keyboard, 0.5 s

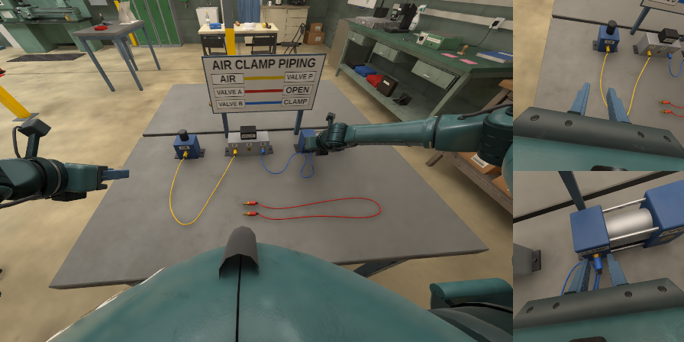R 229 462 546, -4 76 65, 100 1 5, 32. L -347 317 277, 9 71 70, 99 -1 -12, 32. Base. Head -4 48. Camera 1374, 0 74 67, 100 0 0

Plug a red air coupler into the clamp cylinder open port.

R> a29 r37 s53 i1 q13
